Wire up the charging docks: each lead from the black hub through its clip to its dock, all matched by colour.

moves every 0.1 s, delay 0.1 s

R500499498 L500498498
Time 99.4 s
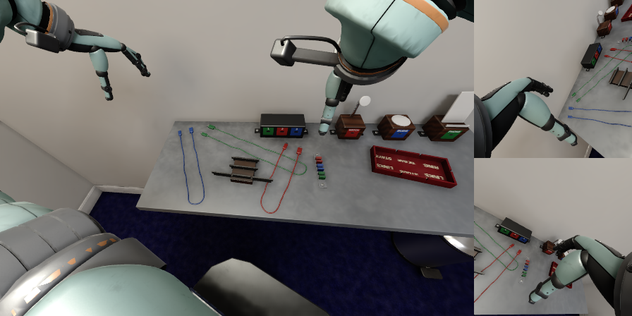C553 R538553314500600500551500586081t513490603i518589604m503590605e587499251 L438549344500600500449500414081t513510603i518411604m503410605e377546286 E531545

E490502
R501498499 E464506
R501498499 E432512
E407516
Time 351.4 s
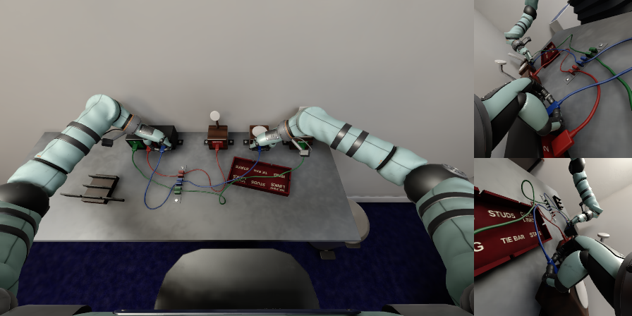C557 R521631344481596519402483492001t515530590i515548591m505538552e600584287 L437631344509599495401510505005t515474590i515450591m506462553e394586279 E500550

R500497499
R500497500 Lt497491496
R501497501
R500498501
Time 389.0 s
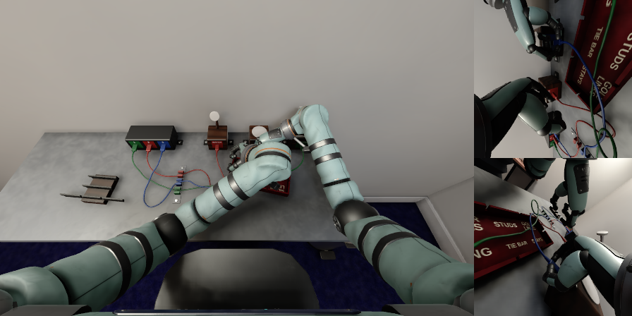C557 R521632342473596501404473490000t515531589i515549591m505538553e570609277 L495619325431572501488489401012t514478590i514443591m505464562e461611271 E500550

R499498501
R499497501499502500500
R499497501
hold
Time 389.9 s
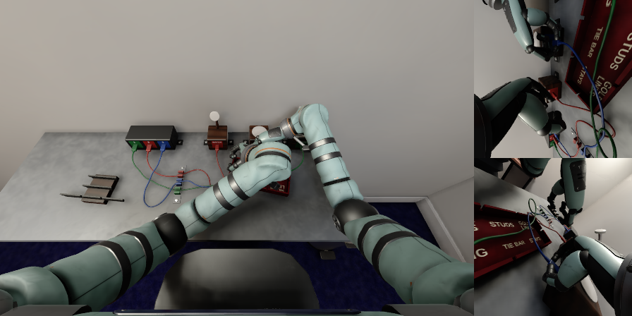C557 R521632343473596501404473492000t515530589i515549591m505538553e570608278 L495619325431572501488489401012t514478590i514443591m505464562e461611271 E500550

R500498500
R500498501
hold
R500499502
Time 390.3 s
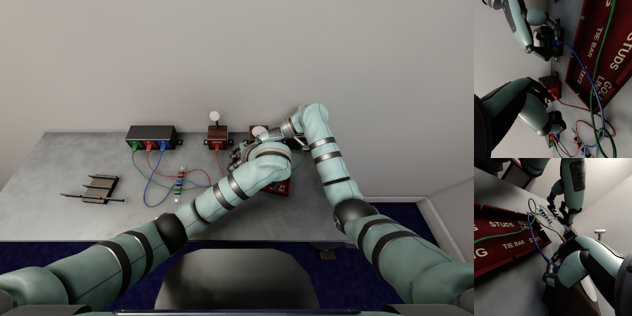C557 R521632343473596501404473492001t516530589i515549591m505538553e570608278 L495619325431572501488490401012t514478590i514443591m505464562e461611271 E500550

hold
R500499502
R500499503
hold
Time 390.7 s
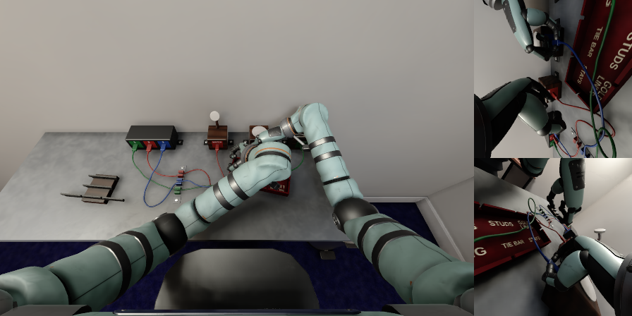C557 R521632344473596501404473492000t516530589i515549591m505538553e570608279 L495619325431572501488490401012t514478590i514443591m505464562e461611271 E500550

hold
hold
hold
hold
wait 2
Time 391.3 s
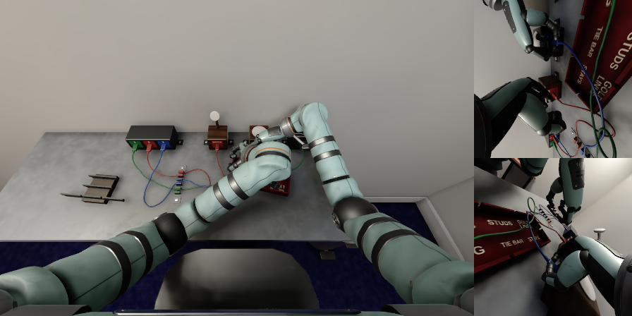C557 R521632344473596501404473492000t516531589i515549591m505538553e570608279 L495619325431572501488490401012t514478590i514443591m505464562e461611271 E500550

R500499500503500501500t499518491
R501498500507500501500
R501498501508501500500
R500498501509501500500e502504493
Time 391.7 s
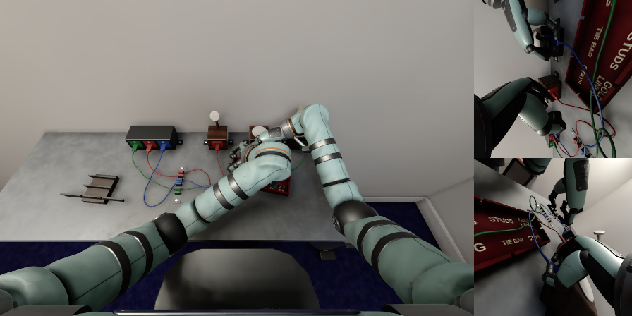C557 R521632344473596509404473491001t516530590i515549591m505538553e570610277 L495619325431572501488490401012t514478590i514443591m505464562e461611271 E500550

R500498502509500500500
R501498502508500500500e506501496
R501498503505500500500
R501498504
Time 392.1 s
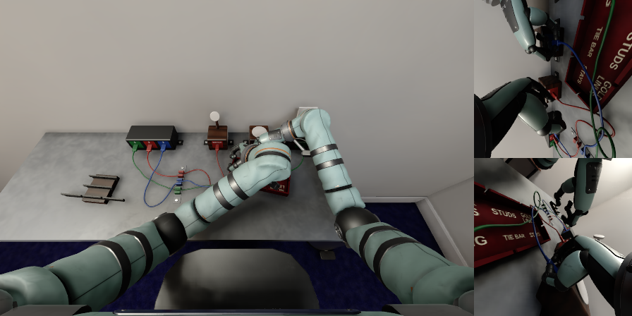C557 R521632345473594519404475488001t516530590i515549591m505538553e572611274 L495619326431572501488490401012t514478590i514443591m505464562e461611272 E500550

R501498505
R501498506
R501498506t499520488i505479480
R501498506
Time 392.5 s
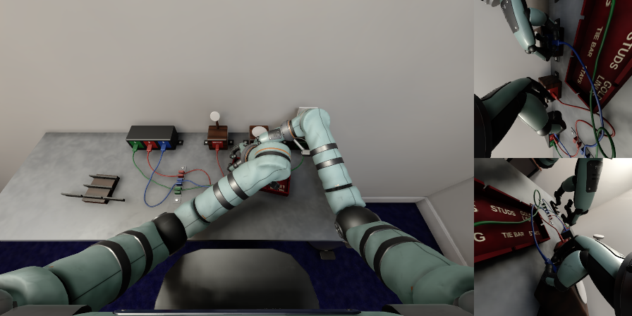C557 R521632346473594520404475487001t517529591i516549590m505538553e572610275 L495619326431572501488490401012t514478590i514443591m505464562e461611272 E500550

hold
Rt502522483i504481487
R502499501
R501499499
